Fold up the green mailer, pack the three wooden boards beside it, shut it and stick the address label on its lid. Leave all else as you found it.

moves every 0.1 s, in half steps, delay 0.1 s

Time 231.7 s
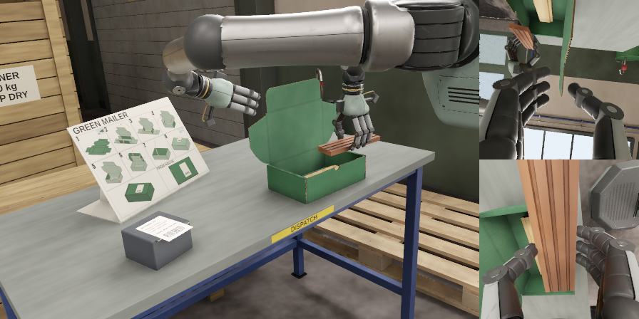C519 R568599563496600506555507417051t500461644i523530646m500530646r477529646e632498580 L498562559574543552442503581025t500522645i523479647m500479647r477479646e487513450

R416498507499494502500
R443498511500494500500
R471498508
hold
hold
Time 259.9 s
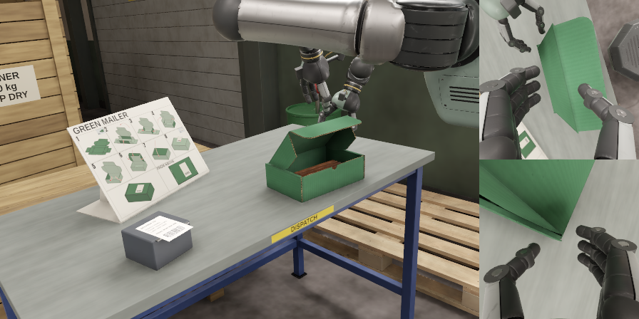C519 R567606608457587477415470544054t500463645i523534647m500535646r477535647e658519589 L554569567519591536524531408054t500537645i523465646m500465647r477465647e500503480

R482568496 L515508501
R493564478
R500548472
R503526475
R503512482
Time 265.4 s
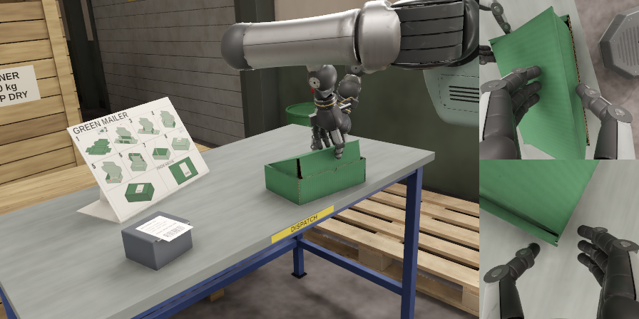C519 R564622604461588473414475544054t500463645i523534646m500535646r477535647e652527587 L559601557516595527525522406051t500535645i523466646m500466646r477462646e500518482

L508522484r500505500
L510524485r500507500
L509526486r500508500
L507526488r500509500
L505526491r500509500
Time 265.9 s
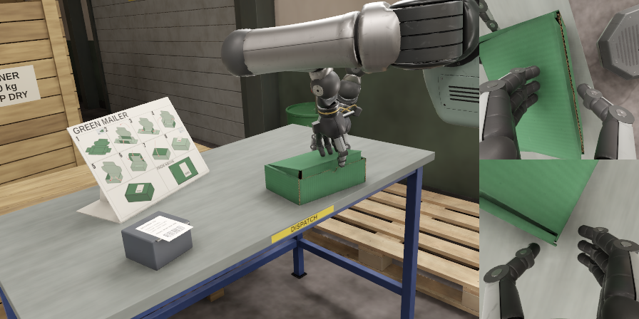C519 R564622604461588474414475544054t500463645i523535646m500535646r477535647e652527587 L561607554516595526525522406053t500536644i523465646m500465646r477462647e500522482

L504522495
L501516496
L501510496
hold
Lr500504500
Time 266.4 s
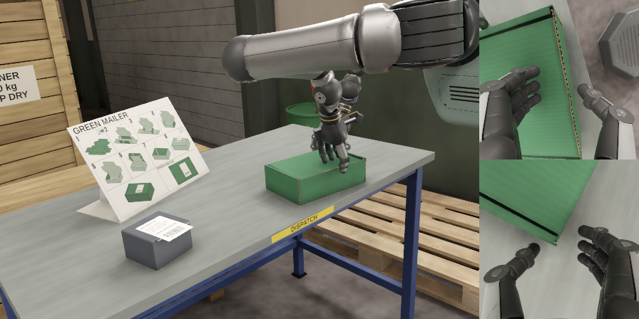C519 R564622604461588474414475544054t500463645i523535646m500535646r477535647e652527587 L561610553515595527525523406053t500536644i523465646m500465646r477466646e500524482

hold
R501496498 L501504496
R507480498500504500500 L501488496
R515460499500508500500t500502500i500499500m500498500r500498500 L498468495e499478502
R520430503502508501500t500505500i500495500m500495500r500495500 L488444487502500501500r500500501e485460484
R522408504504500501500r500495500 L474434471506500502500r500497500
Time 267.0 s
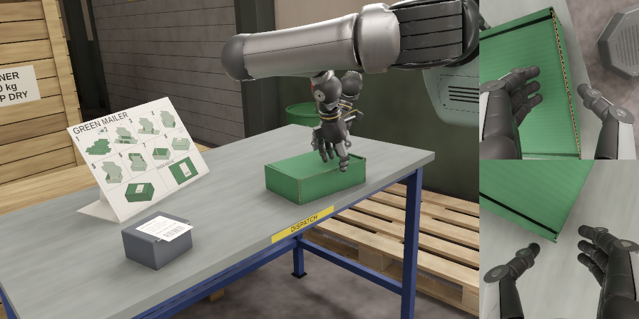C519 R566616605460588475416475548052t500464645i523534646m500534647r477534647e658523589 L560606553516595526525522406053t500536644i523465646m500465646r477469646e499519480

R521412501511482506500t500505500i500495500m500495500r500495500 L453454448511500504500r500496500
R516432497520462510500t500502500i500500501m500499500r500499500 L429480428517500506500t500499500i500502500m500501500r500503499
R513454494529444515500t500507499i500497500m500497500r500496500e516456504 L412498416519500507500t500495500i500505500m500505500r500507500
R512470490534434517500t500503500i500498500m500499500r500499500 L409506413521500508500t500492500i500508500m500508500r500511500
R517476489535430520500t500506499i500496499m500497499r500496499 L410510409522500508500t500489500i500510500m500510500r500506500
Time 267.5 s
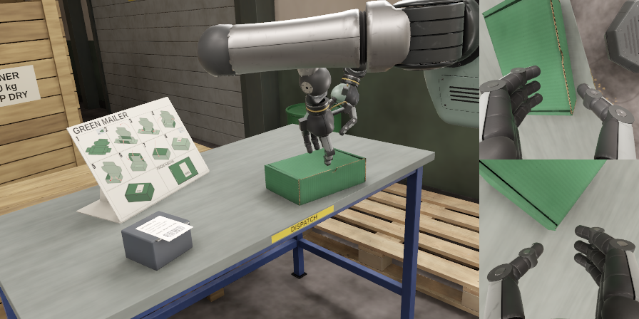C519 R570598605459589478409461513041t500470645i523529647m500529647r477528647e667511590 L542598536510591539523536410048t500534645i523468646m500467646r477471646e486518448

R519478488537428520500t500499500i500499500m500499500r500500499 L410510409522500508500t500490500i500510500m500510500r500505500
R519478488537428520500t500499500r500501500 L411508411521498508500t500496500i500505500m500504500r500504500
R517478489537428520500 L411508413521498508500t500497500i500504500m500504500r500503500
R518480492537426520500e518472496 L407508412522500508500t500497500i500501500m500501500
R518478492537426520500e515472495 L405510411522500508500t500500501
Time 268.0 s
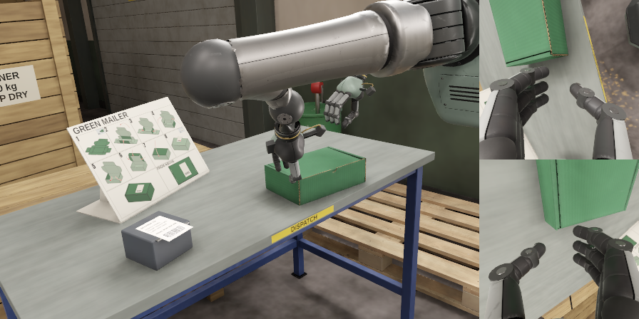C519 R575591602456588481439456434039t500471645i523528647m500528646r477528646e674504589 L514601510503581559520557420028t500524645i523478646m500478646r477479646e493520398

R517478489537428520500e519474494 L408510410522500510500t500499500i500501500
R517480489537428520500 L408510410524500511500t500494498i500504499m500503499r500504499
R514482490539428521500e510490495 L407510412524500509500t500499500i500501500m500500501r500500501e563480423
R511486489539428521500e517484496 L407510412522500508500m500501500r500499500e553486443
R507494488538428523500e510486495 L408510414522500510500m500500501
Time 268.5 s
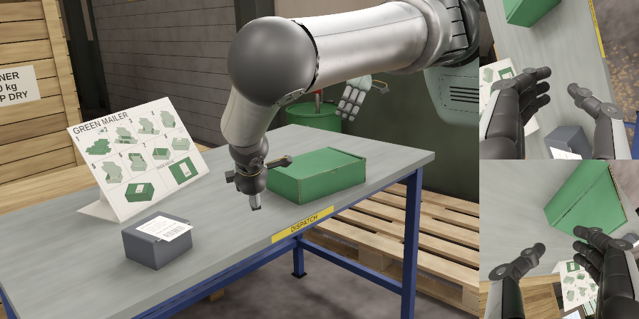C519 R578587599453586482498479402039t500471645i523528647m500527646r477528646e681499587 L491604488497568573515573433025t500521644i523480646m500478646r477480647e511513371

R501498485540430524500e508494496 L411512413522498510500
R497500484540430525500e507502498 L410510411522498508500i500499500
R495500485538430525500e508512501 L411508413521500508500
R497504484540430525500 L412510416521500508500
R497502486540432525500 L423510426521500508500
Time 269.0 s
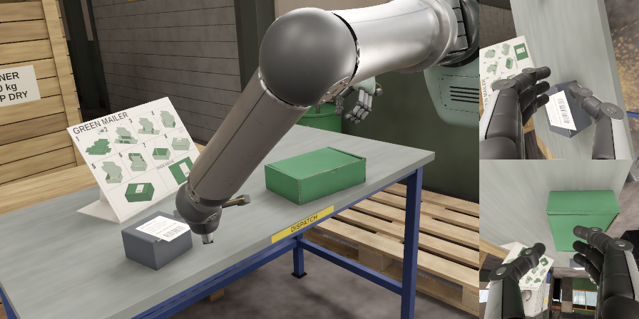C519 R577587595447582480560520423039t500471645i523528647m500527646r477528646e684499587 L465606464492552585508586449026t500522645i523479646m500479647r477479646e515514368

R497500486540430525500e504512501 L441506442514500507500
R497502486540430525500 L463502463509498505500e482512519
R499504487540430525500 L483500483506498502500
R497500486540430525500e490512503
R497502486538432525500e492510504
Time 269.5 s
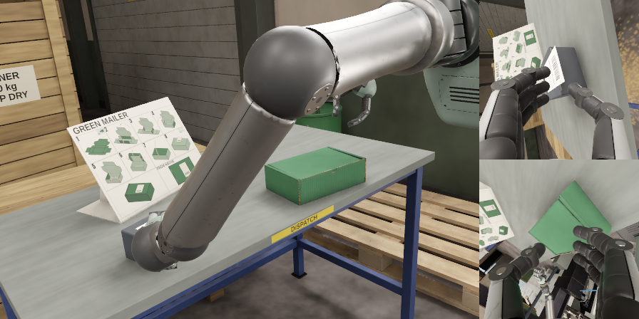C519 R576587591443578474582556489039t500471645i523528647m500527647r477528646e684501587 L453608453490542590505591458026t500522645i523479646m500479647r477479646e511517372

R499502487534438523500
R498498489525454518500e487500501
R498500493517470511500e490510503
R501500496509484505500
hold
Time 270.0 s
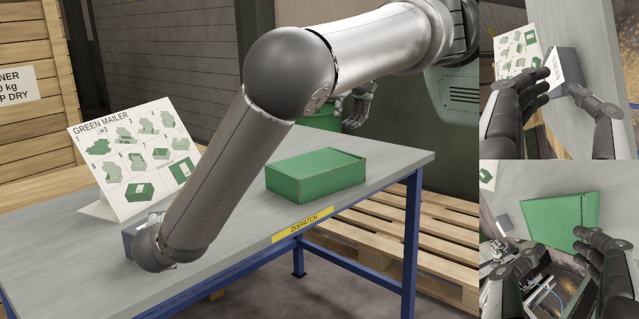C519 R574588589444577468566564538039t500471645i523528647m500527646r477528646e682502588 L453608453490542590505591458026t500522645i523479646m500479647r477479646e511517372

hold
hold
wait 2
R504498501
R506498502 L504496501
hold
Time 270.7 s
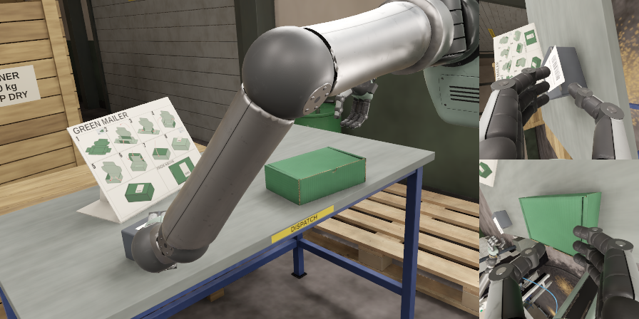C519 R574588589444576468566564539039t500471645i523528647m500527646r477528646e682502588 L453608453490542590505591458026t500522645i523479646m500479647r477479646e511517372

hold
hold
L502504511
L502510524500502500500e475506527
R502500501 L501514532e469504531
L501516532e471508532
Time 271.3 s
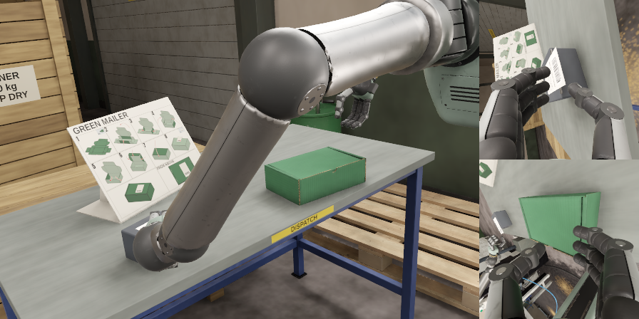C519 R575588589444576468566564538039t500471645i523528647m500527647r477528646e682502588 L453610457491542590505591458026t500522645i523479646m500479647r477479646e507517376

L499512532e474508531
L500512528
L500508522
L501504515
L501500509
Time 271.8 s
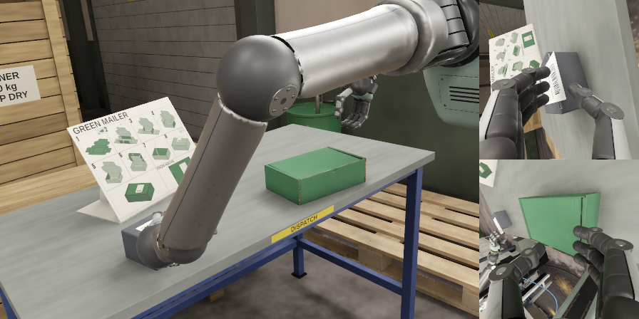C519 R575588589444576468566564538039t500471645i523528647m500527647r477528646e682502588 L452613465491542590505591458026t500522645i523479646m500479647r477479646e502519382

hold
L503498499
Lt500498500i500501500m500502500r500501500
Lt500495500i500504500m500506500r500504500
hold
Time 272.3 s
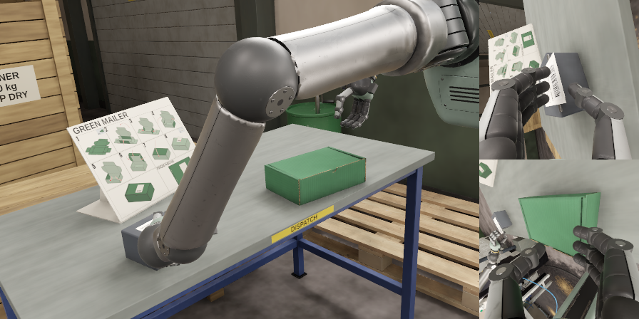C519 R575588589444576468566564538039t500471645i523528647m500527646r477528646e682502588 L452614465491542590505591458024t500521645i523479646m500480647r477479646e502519382

Lt500495500i500504500m500506499r500504500
Lt500495500i500504500m500506499r500504500
Lt500495500i500504500m500505500r500504500
Lt500495500i500504500m500504500r500504500
Lt500495500i500505500m500504500r500504500
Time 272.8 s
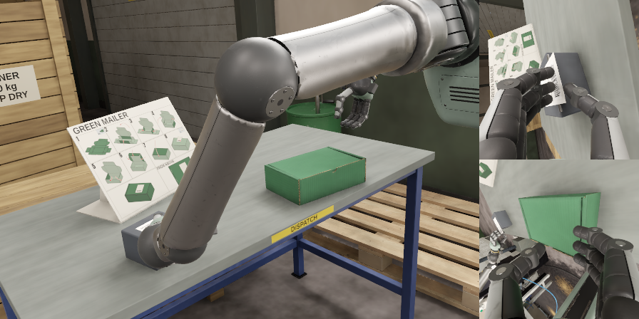C519 R575588589444576468566564538039t500471645i523528647m500527646r477528646e682502588 L452614465491542590505591458008t500514645i523486646m500488647r477485646e502519382

Lt500495500i500505500m500505500r500504500
Lt500495500i500505500m500505500r500504500
Lt500495500i500505500m500505500r500504500
Lt500501500i500505500m500500499r500505500
Lt500495497i500502499m500504498r500502499
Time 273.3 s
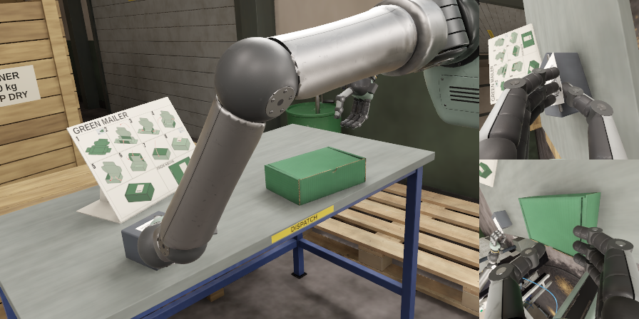C519 R575588589444576468566564538039t500471645i523528647m500527647r477528646e682502588 L452614465491542590505591458000t500509646i523493647m500492647r477490647e502519382

Lt500484492i500506497m500510496r500507497
Lt500474484i500511494m500515493r500511494
Lt500472482i500514493m500517492r500513493
Lt500473483r500513494
hold
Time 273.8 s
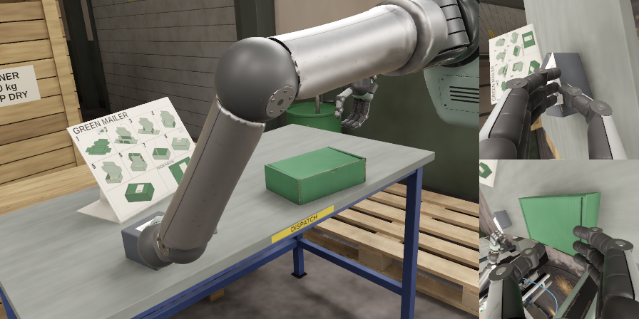C519 R575588589444576468566564538039t500471645i523528647m500527646r477528646e682502588 L452613465491542590505591459000t500507644i523494646m500494646r477492646e502520382

hold
L508494495497500501500
L514486490
L522476482
L527466478t500476484m500518491
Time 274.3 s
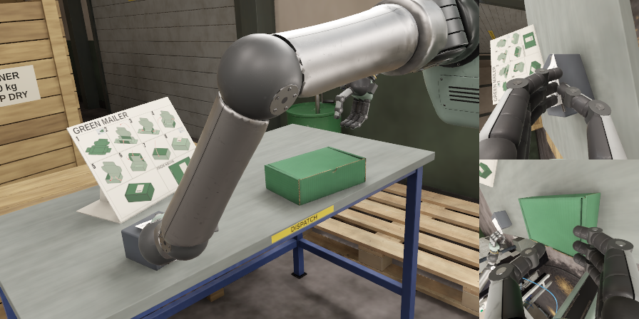C519 R574588589444576467566564538039t500471645i523528647m500527647r477528646e682502588 L454611464491542590505591458000t500503642i523503641m500491647r477495645e505517378

L526454482t500480487i500503499m500522490
L523450485m500524488r500507496e533468468
L517446489e527466474
L514446492e526472476
L514444492m500526487r500507497
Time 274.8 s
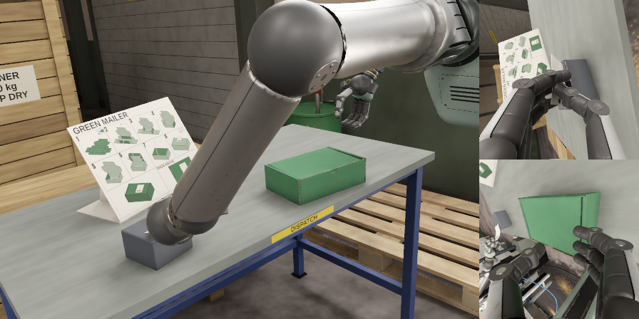C519 R575588589444576467566564538039t500471645i523528647m500527646r477528646e682502588 L459598460490543590504590458000t500502642i523506640m500490647r477497644e514509369

L514444490
L512444492
L511450493
L508462495
L505474498
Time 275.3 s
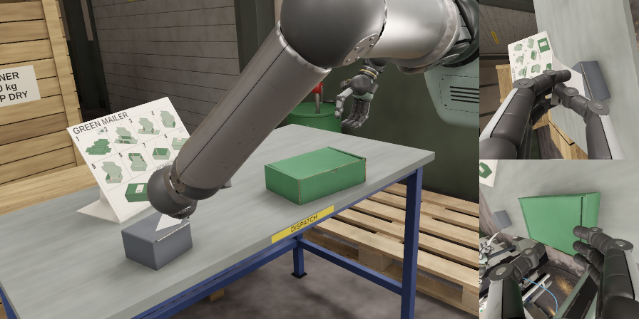C519 R575588589444576468566564538039t500471645i523528647m500527647r477528646e682502588 L462585457491543590504590457000t500502642i523506640m500490647r477497644e522501363

L504486500502502501500
hold
Lt500481489i500501500m500527486
hold
L504496501
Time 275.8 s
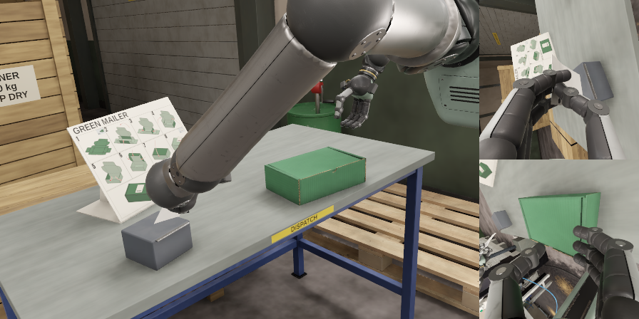C519 R574588589444576468566564538039t500471645i523528647m500527646r477528646e682502588 L462584457491542590504591458000t500502642i523507640m500490647r477496644e523501363

L513490516
L527482531498502499500
L547474558498506499500
L564468581499510497500t500482489m500528485
L575474596497512497500
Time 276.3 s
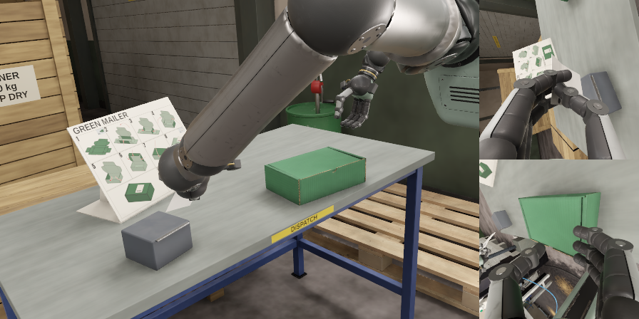C519 R575588589444576468566564538039t500471645i523528647m500527646r477528646e682502588 L471579470495543590503590457000t500501642i523507640m500490647r477496644e523499364

L579484602496512499500
L582492605496512499500
L582496605497512497500e454536532
L580498605497512497500
L582496605499512497500m500529484r500507497
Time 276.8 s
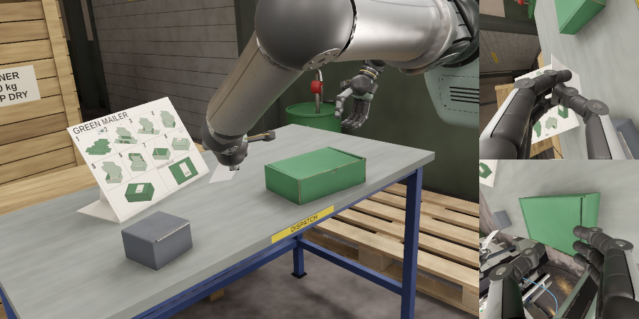C519 R575588589444576468566564538039t500471645i523528647m500527646r477528646e682502588 L493577499507546589500589454000t500501642i523507640m500490647r477496644e512506371

L582498605497512497500
L580498605496512499500
L582498605498512499500
L581498603497510497500
L583496604497510497500
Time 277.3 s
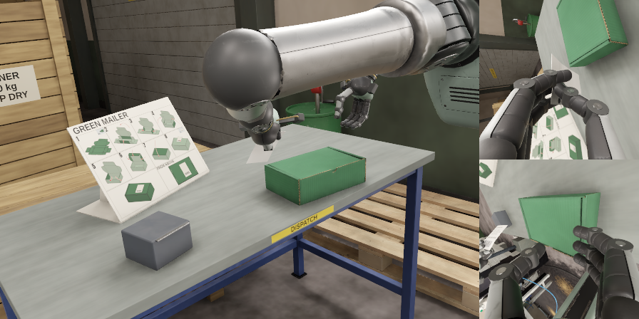C519 R575588589444576468566564538039t500471645i523528647m500527647r477528646e682502588 L515577528518548586498588452000t500502642i523507640m500490647r477496645e495520393

L582496605497512497500e454550624
L579498604496512499500t500483490m500530483e464540632
L579498602498512499500e476536634
L580500600499510497500
L572498593497510497500
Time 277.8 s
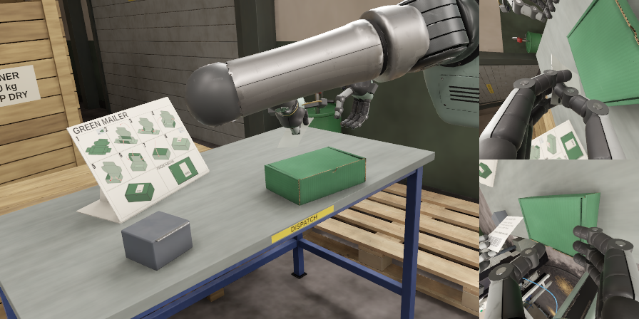C519 R575588589444576468566564538039t500471645i523528647m500527647r477528646e682502588 L537577557528549582494586450000t500502642i523507640m500490647r477496645e487532428

L554498567498508499500
L537496544
L517498517500502500500
hold
Lt500483490m500530481r500506497
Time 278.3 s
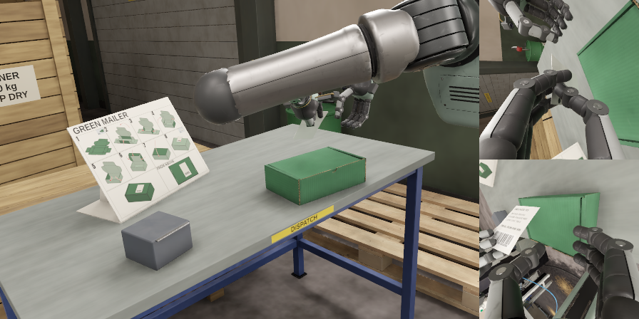C519 R575588589444576467566565538039t500471645i523528647m500527647r477528646e682502588 L546577568532550580493586449000t500502642i523507640m500490647r477496645e488535442

L499498497
hold
hold
L499498497
hold
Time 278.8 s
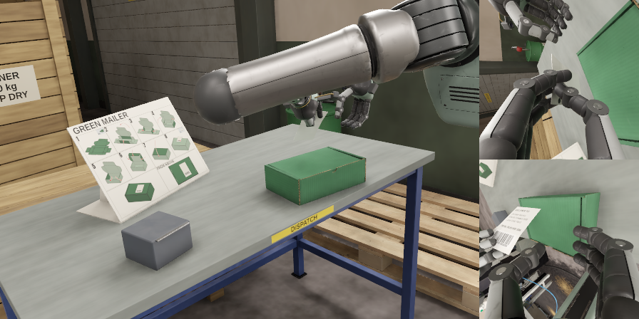C519 R575588589444576467566565538039t500471645i523528647m500527646r477528646e682502588 L546577568532550580493586449000t500502643i523507640m500491647r477496645e488535442

hold
hold
L502506501
L505516504499502502500
L507524505499506502500t500484491m500531481r500506498
L508530507499506502500e506510519
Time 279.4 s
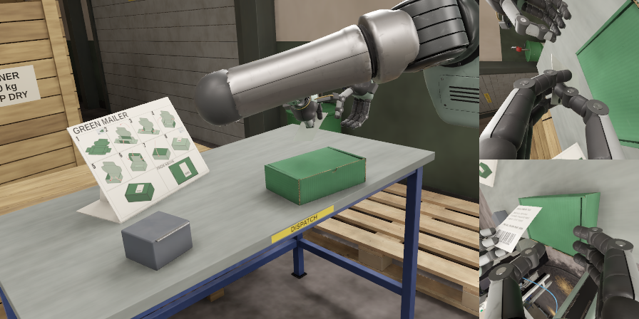C519 R575588589444576467566565538039t500471645i523528647m500527647r477528646e682502588 L546579569533551580491586449000t500502643i523507640m500491647r477496645e489537444

L508534507499506502500e506510519
L507534505499504502500e505512515
L506532496
L507528488498500499500
L508524479494500498500
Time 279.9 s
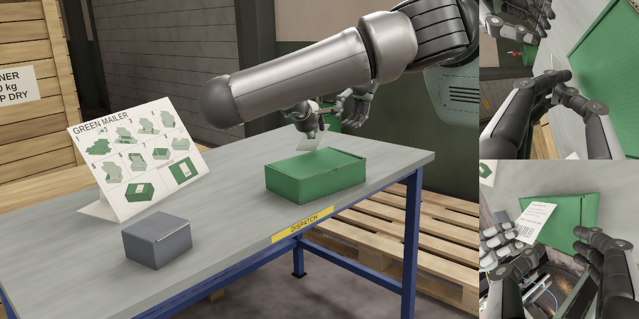C519 R575588589444576467566565538039t500471645i523528647m500527646r477528646e682502588 L548589570535552578489585449000t500502643i523507640m500491647r477496645e490540445

R498500495 L509524476491500496500
R483506489 L507524475490500498500
R465514480 L507526475488500498500m500531480
R441524469 L507530477485500494500
R424532459 L505530481483500494500
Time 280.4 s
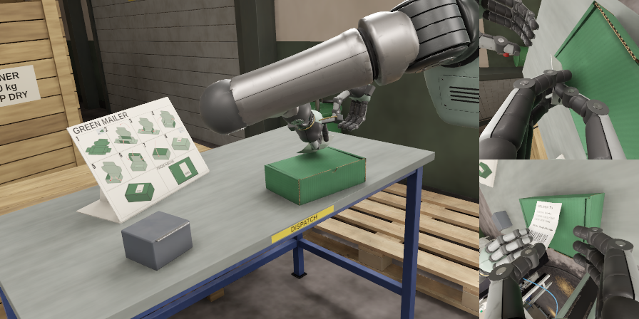C519 R569590587444576467566564538039t500471645i523528647m500527646r477528646e675504589 L550596564536558573491580441000t500502643i523507640m500491647r477496645e490541444

R416534456 L504530482479500494500
R422534458 L506528485475500493500
R428534458 L506522489475502493500
R441534463 L505514493481502493500
R464532476 L502506494491500496500
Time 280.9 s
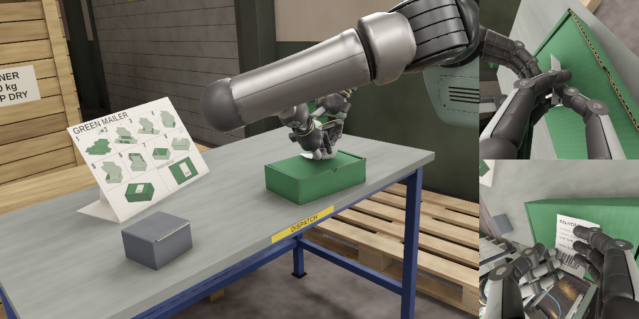C519 R548601576445577467566564538039t500471645i523528647m500527647r477528646e655512589 L551604560541569559495567426000t500502643i523507640m500491647r477496645e490540450

R485530488 L501502496t500484491m500532479
R500524496
R503518497m500501500 Lt500488494m500520490r500505498
R504514500i500503501 Lt500496498m500509496r500502499
Ri500505501m500504501 Lt500500499m500499500r500499500
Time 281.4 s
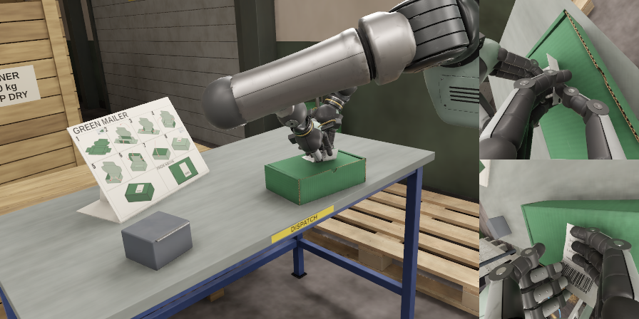C519 R544606573444576468566564539036t500471645i523524646m500525646r477525645e652515588 L551605560542570558496565424000t500503643i523507640m500491647r477496646e491540450

Ri500506501 Lt500500499i500499500
R503508499500500500500i500507502m500505502r500505502 Lt500500499i500498500m500499500r500499500
Ri500508502m500506502r500505502 Lm500499500r500498500
Ri500509502m500507502r500505502 Lt500501499i500496501m500497500r500496500
Rr500506502 Lt500506500i500489503m500494500r500493501
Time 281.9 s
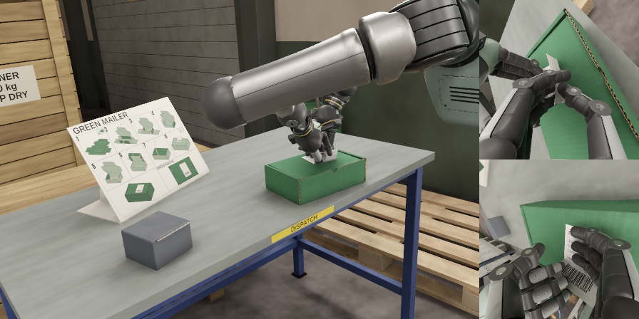C519 R544606573445577468566564539037t500471645i523525646m500525646r477526646e651515588 L551605560542570558496565424000t500507644i523505640m500489647r477494646e491540450

Ri500509501m500507501r500506501 Lt500512500i500482505m500491500r500490501
Ri500510502 Lt500517500i500480504m500490499r500488500
Rm500507502r500506501 Lt500517500i500485503m500494499r500491500
Ri500510502m500507502 Lt500514500i500490502m500498500
Ri500510502r500506501 L495504496t500511500
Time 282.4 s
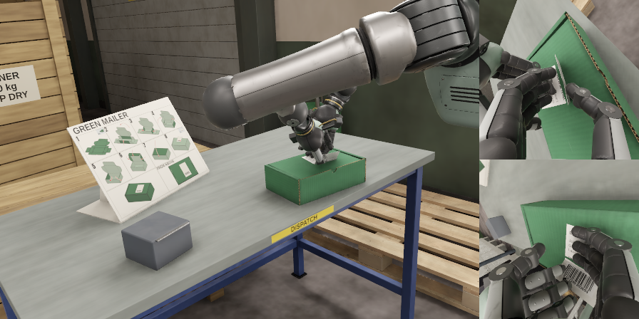C519 R544606573444576468566564539038t500471645i523526646m500527647r477527647e651515588 L552604560542570558496565424027t500524644i523482646m500479646r477480646e491540451

Ri500510502m500508502 L497502484
Ri500511502 L500498470t500504501e494490481
Rm500508501 L498490454498504499500t500500501
L491484445494510498500t500498501
Ri500512502m500509501r500506501 L472478449491516496500t500496500
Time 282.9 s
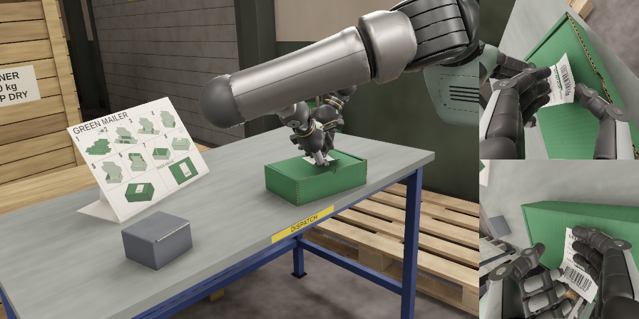C519 R543606573444576468566564539038t500471645i523526647m500526647r477527647e651515588 L552604554543570557495565424033t500530645i523480647m500479647r477480646e489537444

Ri500512501m500509501 L452476463489520496500t500494500
L443476470487522495500t500494500
R507514503 L443476475487522495500
Rm500509501 L455480479491520496500
L468486484493514497500
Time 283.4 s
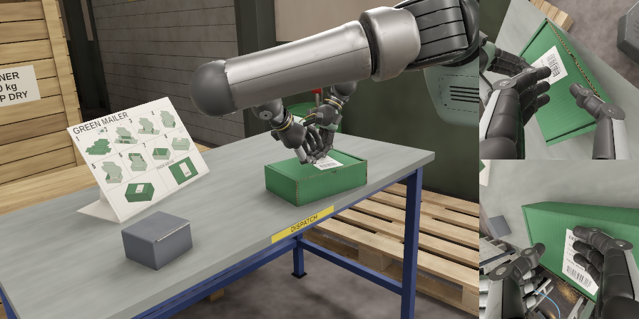C519 R543606573444576468566564539038t500471645i523527646m500527646r477528647e651515588 L539598544555573540483557420026t500523645i523480647m500479647r477480646e487529441

L484492492t500499500
Ri500512502 L496496499
hold
hold
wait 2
Rm500509501 L504500501
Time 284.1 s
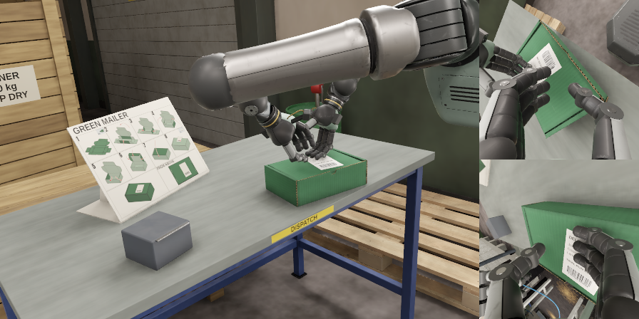C519 R543606573444576468566564539039t500471645i523528646m500528646r477528647e651515588 L535596542557573536480555419025t500522645i523480647m500479647r477480646e487528442

L504502501
Rm500510501
hold
Ri500512502
hold
R508504501i500513502
R512486496m500509502
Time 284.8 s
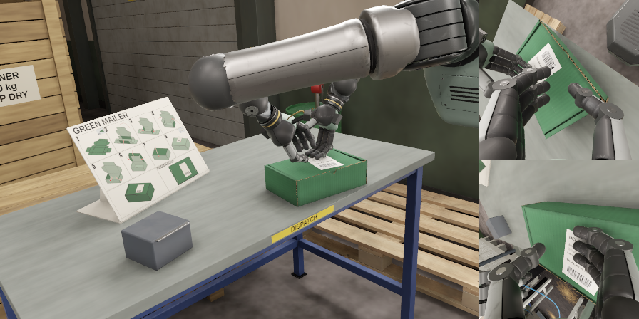C519 R543605573444577468566564539041t500471645i523529647m500529646r477529647e651514588 L536597542557573536480555419025t500522645i523480647m500479647r477480646e487529442

R520474475498504499500r500503500 L502498501
R530470443500506500500i500507501m500502501r500498500e530482505
R535476430500506500500i500494499m500494499r500496499e526484503 Le499496508
R530488437500506500500i500490498m500492498e520492503
R521500456i500490498
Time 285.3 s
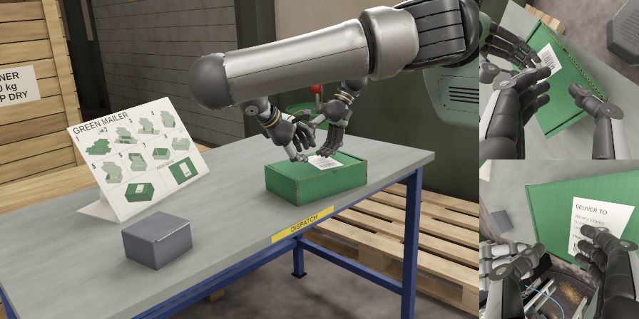C519 R550600560443577471568564536043t500471645i523534648m500531647r477529647e658510589 L536596542557573536480555419025t500522645i523480647m500479647r477480646e487528442

R509512482498502499500
R501520496r500499500
R501526498
R503526499
R503522499
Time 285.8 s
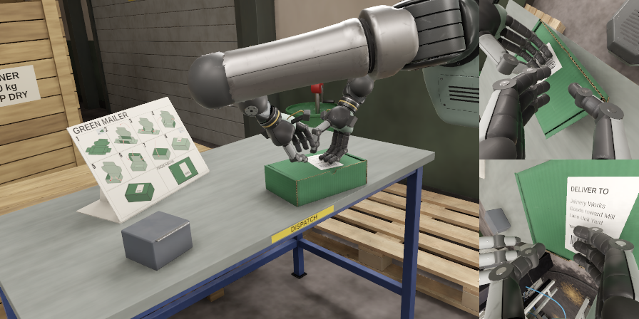C519 R551606558443577470569564535040t500471645i523528646m500529646r477528647e658514589 L536597542557573536480555419025t500522645i523480647m500479647r477480646e487528442

R503512499
Ri500502501m500501501
R501508498500500500500i500503501
Ri500505501
Ri500505502m500504502r500502501
Ri500506502r500503501
Ri500507502
R501498498i500507502m500505501r500503501 L496494494t500503500i500496500m500497500r500497500
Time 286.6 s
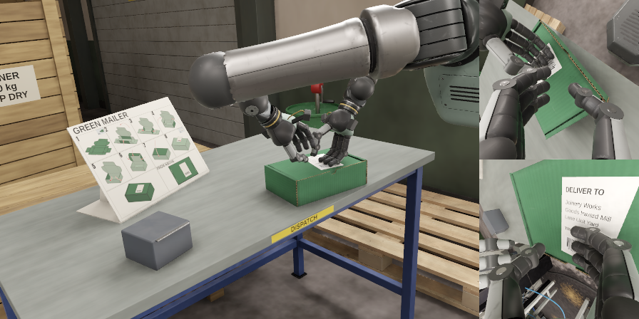C519 R551606558443577471568564535037t500471645i523525646m500526646r477527646e658514589 L536597542557573536480555419025t500522645i523480647m500479647r477480646e487528442

R501484498i500508502 L487486484t500507500i500493500m500494500r500493500
R506462500m500505500r500502500 L473474469t500507500i500493500m500493500r500493500
R516436504i500503500m500501500r500500499 L459458450
R533426510i500498499m500498499 L450450439
R551428517i500496499r500499500 L447450435
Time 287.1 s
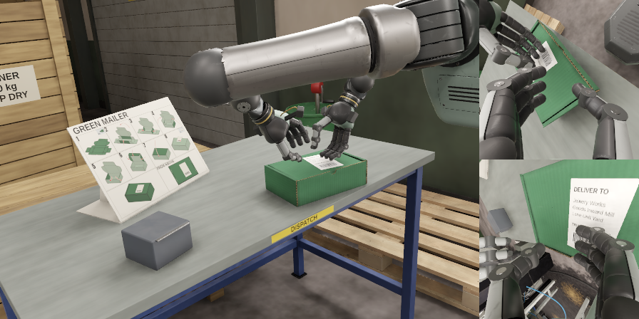C519 R554595559443577471568564535041t500471645i523531647m500530647r477529646e664508590 L526589532557573537480556419039t500529645i523473647m500472647r477472647e486523430

R566438525e574462496 L456458447
R574444532m500499500e578466491 L468470465e499480474
R577446533e584472487 L482482480
R574452530 L496492494
R562460523
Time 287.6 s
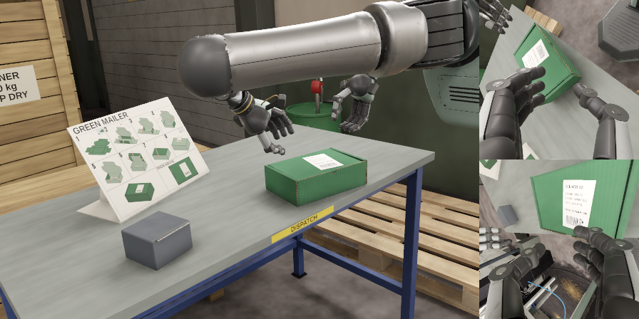C519 R571580566442576471568564535039t500471645i523528647m500528646r477528647e687500586 L518581524557573537480556419040t500529645i523472647m500472647r477472647e486519422

R543470516 L503498499
R522482508
R509492504
hold
hold
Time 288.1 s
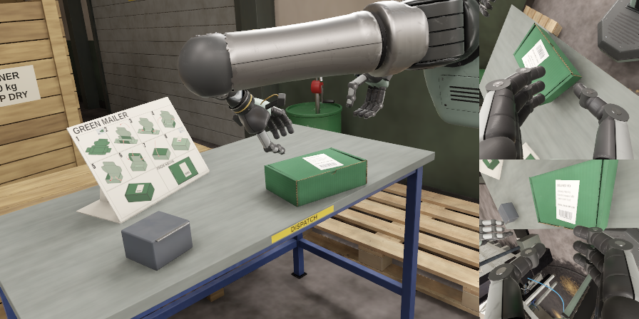C519 R579575569443576471568564535039t500471645i523528647m500528646r477528647e694499584 L518581524557573536480555419040t500529645i523472647m500472647r477472647e486519422

hold
hold
hold
R501498498 L501498496
hold
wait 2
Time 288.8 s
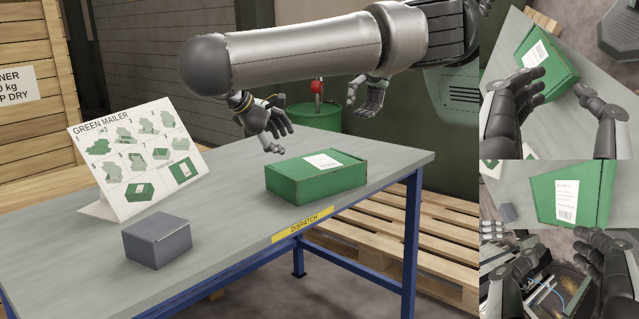C519 R579575569443577470568564535039t500471645i523528647m500528646r477528647e694499584 L518581523557573536480555419040t500529645i523472647m500472647r477472647e486519422

hold
hold
hold
hold
hold
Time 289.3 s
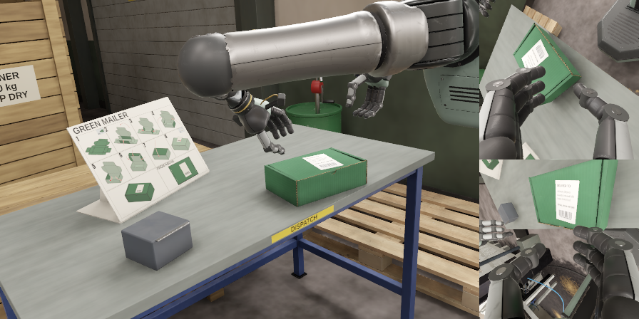C519 R579575569443577470568564535039t500471645i523528647m500528646r477528647e694499584 L518581523557573536480555419040t500529645i523472647m500472647r477472647e486519422

hold
